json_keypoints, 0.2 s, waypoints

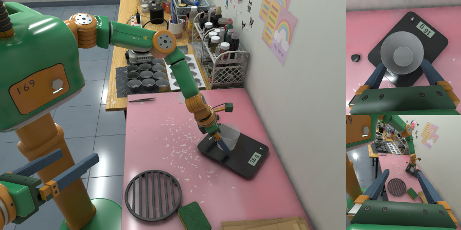R 354 -70 1153, -21 91 -36, 91 32 27, 80. L 429 419 820, 35 36 -86, 74 -67 2, 80. Camera 690 -183 1544, -47 56 -68, 77 64 0
{"right": {"points": [380.2, -179.0, 1196.7, 309.1, -86.2, 1139.8, 399.7, -53.9, 1167.1]}, "left": {"points": [387.7, 375.5, 923.6, 466.5, 385.9, 820.7, 392.0, 452.5, 818.9]}}

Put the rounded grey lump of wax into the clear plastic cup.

{"right": {"points": [379.9, -179.0, 1196.7, 308.9, -86.1, 1139.8, 399.5, -53.9, 1167.2]}, "left": {"points": [370.9, 359.3, 964.1, 450.0, 369.8, 861.4, 375.4, 436.4, 859.6]}}
